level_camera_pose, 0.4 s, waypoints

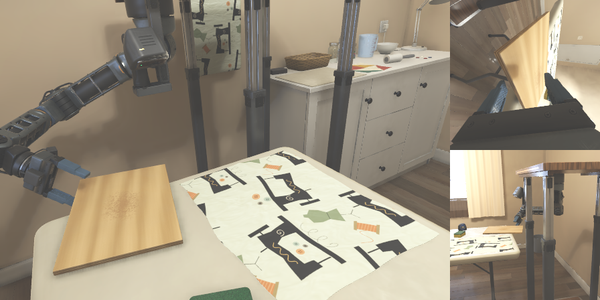R -406 399 638, 87 47 -11, 48 -86 14, 78. Camera 1231, -3 44 90, 100 6 0
R399600410587547489548414514078

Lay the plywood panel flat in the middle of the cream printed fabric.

R412606408588547489548414514057
